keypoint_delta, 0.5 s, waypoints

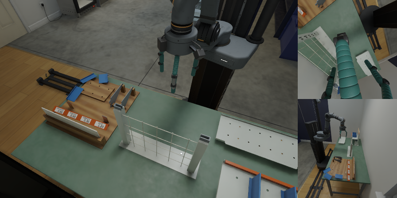R 92 453 496, 1 100 -1, 24 1 97, 128. Base. Camera 768, -2 75 66, 100 3 0

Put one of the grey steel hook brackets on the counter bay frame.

R500550500 B500500500
